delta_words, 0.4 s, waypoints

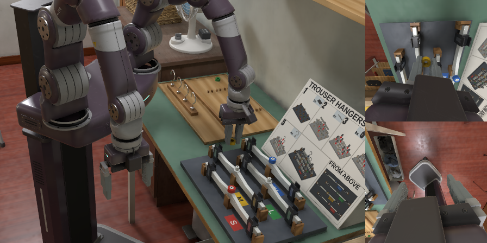R -94 720 839, 0 100 0, -86 0 -52, 94. L 204 802 1181, 0 100 2, 98 0 19, 21. Base. Camera 931, 3 53 85, 100 -6 0

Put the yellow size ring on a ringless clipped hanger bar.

R right 0 tipaway 0 L right 10 down 5 near 86 tipnear 1 ccw 11 close 21 B500500500
